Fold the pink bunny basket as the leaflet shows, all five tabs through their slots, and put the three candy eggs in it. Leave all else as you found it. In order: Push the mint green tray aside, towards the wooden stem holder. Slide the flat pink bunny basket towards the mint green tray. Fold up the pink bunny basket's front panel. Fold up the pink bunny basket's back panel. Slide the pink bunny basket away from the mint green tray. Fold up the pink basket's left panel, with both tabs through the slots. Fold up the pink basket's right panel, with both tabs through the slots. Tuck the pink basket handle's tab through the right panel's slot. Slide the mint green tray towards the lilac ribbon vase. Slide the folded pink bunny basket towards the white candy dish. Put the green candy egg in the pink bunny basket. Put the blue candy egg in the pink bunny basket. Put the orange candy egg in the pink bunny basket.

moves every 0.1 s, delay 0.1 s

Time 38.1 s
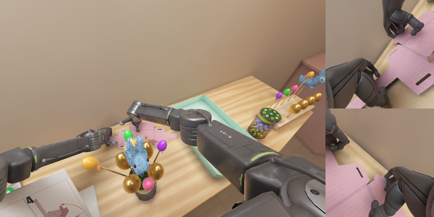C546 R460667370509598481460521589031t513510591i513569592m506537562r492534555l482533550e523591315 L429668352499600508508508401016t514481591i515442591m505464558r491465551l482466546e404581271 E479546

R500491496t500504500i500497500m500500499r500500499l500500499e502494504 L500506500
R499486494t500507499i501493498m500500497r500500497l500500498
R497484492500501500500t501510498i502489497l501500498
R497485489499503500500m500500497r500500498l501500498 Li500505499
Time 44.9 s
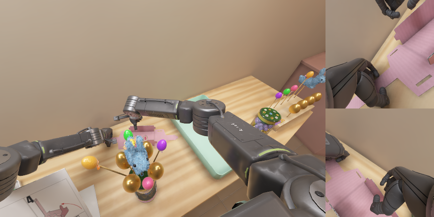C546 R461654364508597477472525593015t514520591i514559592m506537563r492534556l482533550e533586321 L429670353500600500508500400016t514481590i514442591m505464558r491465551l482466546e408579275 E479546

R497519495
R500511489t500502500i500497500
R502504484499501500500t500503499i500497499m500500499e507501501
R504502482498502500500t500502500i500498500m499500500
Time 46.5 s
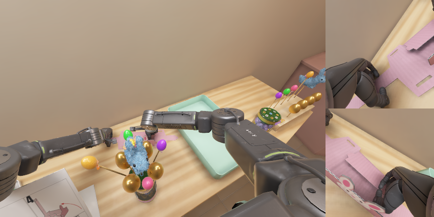C546 R481667354502595470494531595000t515532587i516546588m505537555r492535550l482534545e548593319 L429670353500600500508500400016t514481590i514442591m505464558r491465551l482466546e408579275 E479546

Rt501505499i501495500m500500498l500500499
Rt501505498i501495499l500501499
Rt499496503i499504503m500499505r500499504l500499505
Ri498505503m500500506l500499504
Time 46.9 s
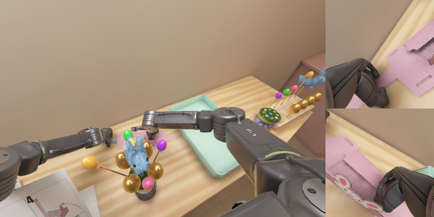C546 R482667354501595469495531595000t515534588i517544589m505537555r492535549l482534545e549592319 L429670353500600500508500400016t514481590i514442591m505464558r491465551l482466546e408580275 E479546

Ri498506503m500500505
Ri499504502m500500502r500500502l500500501
Rm500500502l500500501
Rm500500502r500500502l500500501
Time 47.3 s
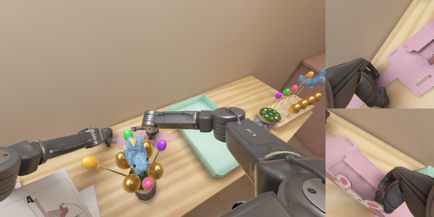C546 R482667354501595469495531595000t514531591i515549592m505537560r492534553l482533548e549592319 L429670353500600500508500400016t514481590i514442591m505464558r491465551l482466546e408580275 E479546

Rm500500502l500500501
Rr500500502
Rm500500501
R500499500l501499501
R501493501501500500500
R502486502502500500500t500499500
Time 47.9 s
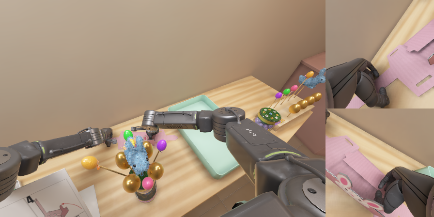C546 R482667354501595469495531595000t514530591i515550592m505536562r492534555l482533550e549592319 L429670353500600500508500400016t514481590i514442591m505464558r491465551l482466546e408580275 E479546

R502481506504500500500
R501479510507500500500t500498500i499501500
R500480514510500500500i500501500
R499481515513500500500t501500500i500500499
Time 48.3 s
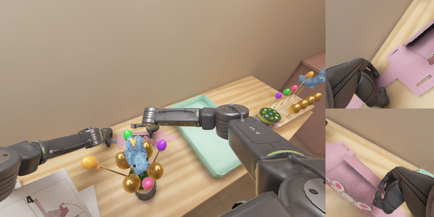C546 R482660357501597476495524597002t514529591i515551593m505537562r492534556l483532550e552589321 L429670353500600500508500400016t514481590i514442591m505464558r491465551l482466546e408580275 E479546

R499481510514500501500i500499499
R500482501514500501500
R501484491514500501500t500503499i500497499r500500499l500500499
R501488484513500501500t499501500i500498500r500499500l500501500
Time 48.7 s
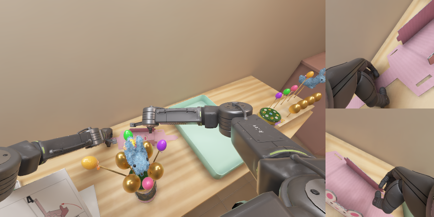C546 R482655359500600492495508600001t515530590i515550592m505537562r492534555l482532550e554588321 L429670353500600500508500400016t514481590i514442591m505464558r491465551l482466546e408580275 E479546

R501493485t500503498i501497498r500500499l500500499
R500497491505500500500t500499500i500500501r499500500l500500501
R500499496i500500501
Rt500499501r500500501
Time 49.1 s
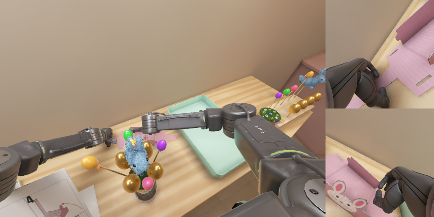C546 R482653356500600500495500600000t515531590i515548592m505537562r491534555l482533550e556589320 L429670353500600500508500400016t514481590i514442591m505464558r491465551l482466546e408580275 E479546

hold
hold
R500509499
R500518499l500500499e494505498
R500524499
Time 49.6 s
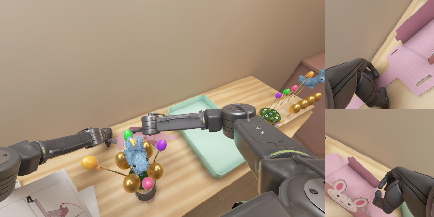C546 R482654356500600500495500600000t515530590i515548592m505537562r492534556l482533551e556589320 L429670353500600500508500400016t514481590i514442591m505464558r491465551l482466546e408580275 E479546

R500524499t500497500i500503499
R500517499t500492500i499508499
Rt500490501i499509500
R500503500
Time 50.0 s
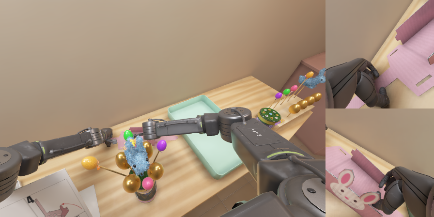C546 R482662356500600500495500600007t515526590i515554591m505537562r492534556l482533550e554592319 L429671353500600500508500400016t514481590i514442591m505464558r491465551l482466546e408580275 E479546

Rt499497500
hold
R500499499t500500499
R500493499
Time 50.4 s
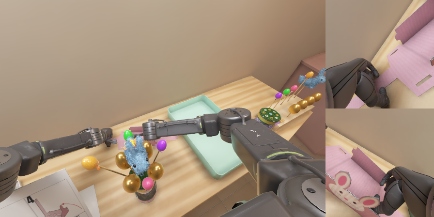C546 R482662356500600500495500600014t514521591i514558592m505537562r492534556l482533550e554592319 L429671353500600500508500400016t514481590i514442591m505464558r491465551l482466546e408580275 E479546

R500486499
R500481500
R500480500t500499500 L500502498
R502482500 L498499498
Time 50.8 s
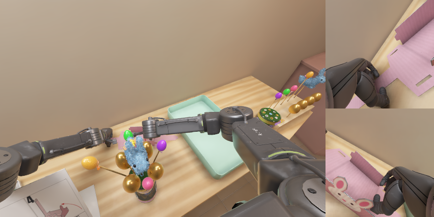C546 R482658356500600500495500600014t514521590i514558592m505537562r492534556l482533550e555591319 L429671353500600500508500400016t514481590i514442591m505464558r491465551l482466546e408580275 E479546

R504486500500499500500t500501500i500499499 L494495497500499500500
R503491501500498502500i500499500 L488495496500498500500
R500496502499496505500t500502500i500498500 L483495495500497500500
R497500504499496508500i500498500r500500499 L478497494500496500500
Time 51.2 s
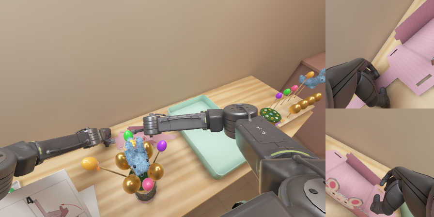C546 R483654356499600500493500600013t514521590i514557591m505537562r492534556l482533550e558589319 L427670352500600500509500400016t514481591i514442591m505464558r491465551l482466546e407579274 E479546

R494502506499495509500t500505499i500495498m500500498r500500498l500500499 L474498493500495500500
R490503507499495510500t500502500i500499500m500500501r499500500l500500501 L471499493500494500500
R488503509499494510500t500502499i500497499m500500499r500500499l501500500e500500500 L468500492500494500500
R486504509499494510500t500499501i500499501m500500501r500500501l500500501e497500501 L467500492500494500500t500496498
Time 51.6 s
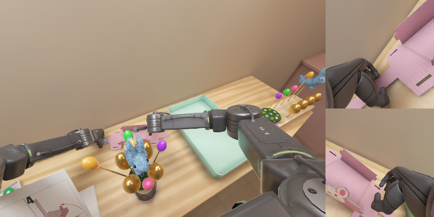C546 R480655358489599498488500599008t514525590i515554591m505536562r491534555l482533550e560589319 L418669350500600500515500401016t514481591i514442591m505464558r491465551l482466546e403578272 E479546

R486506510499494510500t500499500i500499500 L466499492500494500500
R487510511499494509500t501504499i501495499m500500499r500500499l500500499 L468499492500494500500
R490515511499494508500t500501500i500499500m500500501r500500501l501500500 L470499493500494501500
R493518511499495508500t500504499i500496499m500500499r500500499l501500499 L474499493500495501500
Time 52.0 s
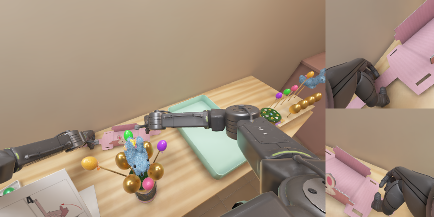C546 R475658362478597495480500598005t515526590i515550591m505536561r492534555l482533550e558590319 L406669348500600500523500403016t514481591i514442591m505464558r491465551l482466546e398578268 E479546

R498519511499495508500t500500501i500502501m500500501r500500501l500500501 L477499494500495500500
R504519510498497508500i500502501 L483501495
R508518508498498507500 L488502496500497500500
R508513505499499505500
